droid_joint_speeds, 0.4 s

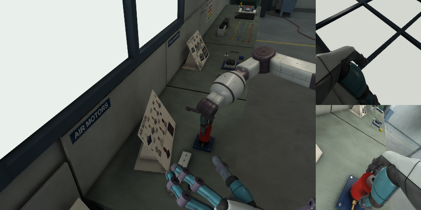R joints 105 39 -107 102 74 -108 161, 657 -236 130, 1 0 -100, -12 -99 0, 74, tips 21 11 153, 34 105 155, 9 105 154. L joints 31 26 37 134 49 -49 70, 570 455 600, 79 -59 17, -50 -77 -39, 119, tips 21 14 152, 30 -130 154, 6 -130 154. Torso joints 531. Base. Camera 524 792 1003, 32 -75 -58, -93 -37 -2

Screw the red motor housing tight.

[0.20, 0.34, -0.32, 0.55, -0.90, 0.80, -1.47, 0.38, 0.000, 0.000, 0.000, 0.000, 0.000, 0.000, 0.000, 0.000, 0.000, -0.01, -0.01, 0.00, -0.01, 0.00, 0.01, -0.01, 0.00, 0.000, 0.000, 0.000, 0.000, 0.000, 0.000, 0.000, 0.000, 0.000, 0.002, 0.000, 0.000, 0.000]
